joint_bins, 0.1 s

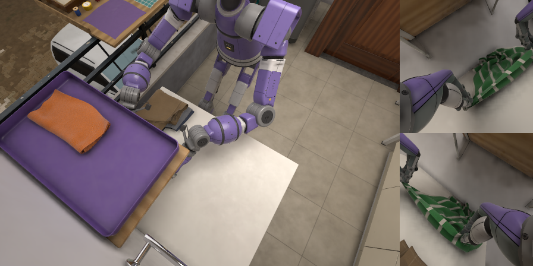R joints 63 29 -36 85 28 -51 20, 659 -154 854, 26 8 -96, 94 23 27, 0, tips 13 39 125, 20 52 126, 4 51 126, -12 47 122. L joints 65 22 -40 85 18 -55 28, 658 89 854, 26 -8 -96, -94 20 -27, 0, tips 14 -45 125, 22 -49 125, 2 -49 127, -13 -47 122. Torso joints 425. Base. Camera 760 321 1739, -33 -23 -92, -55 83 -1

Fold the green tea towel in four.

128 128 128 128 128 128 128 0 128 128 128 128 128 128 128 128 128 128 128 128 128 128 128 128 128 128 128 0 128 128 128 128 128 128 128 128 128 128 128 128 128 128 134 128
